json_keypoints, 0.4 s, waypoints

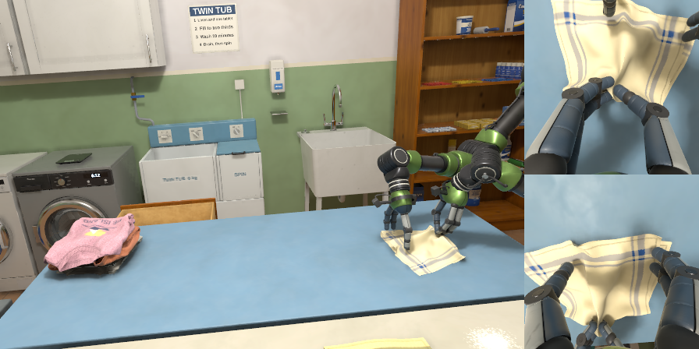R 688 -21 889, 0 -2 -100, -3 -100 2, 110, tips 0 -64 146, 12 63 147, -12 63 147. L 572 18 914, 32 6 -94, 10 -99 -3, 0, tips 0 11 146, 12 -5 148, -12 -5 146. Base. Camera 1191 999 1458, -8 -95 -31, -99 10 -6
{"right": {"points": [687.5, -18.0, 1008.8, 689.3, 44.3, 887.4, 686.0, -85.6, 890.3], "thumb": [0.0, -64.4, 145.8], "index": [11.5, 62.8, 146.9], "middle": [-11.5, 62.6, 146.7]}, "left": {"points": [533.6, 10.7, 1027.5, 573.2, 8.1, 913.8, 571.3, 28.0, 914.4], "thumb": [0.0, 10.7, 145.5], "index": [11.5, -4.8, 147.9], "middle": [-11.5, -4.7, 146.4]}, "base": [0.0, 0.0, 0.000]}

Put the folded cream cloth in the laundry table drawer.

{"right": {"points": [688.5, -8.8, 1010.8, 689.1, 38.8, 890.0, 686.8, -60.2, 891.6], "thumb": [0.0, -47.4, 145.9], "index": [11.5, 45.9, 146.9], "middle": [-11.5, 45.7, 146.8]}, "left": {"points": [534.2, 10.6, 1027.7, 573.8, 8.0, 914.0, 571.8, 27.9, 914.6], "thumb": [0.0, -3.2, 139.5], "index": [11.5, 8.2, 141.8], "middle": [-11.5, 4.2, 142.0]}, "base": [0.1, -0.4, 0.000]}
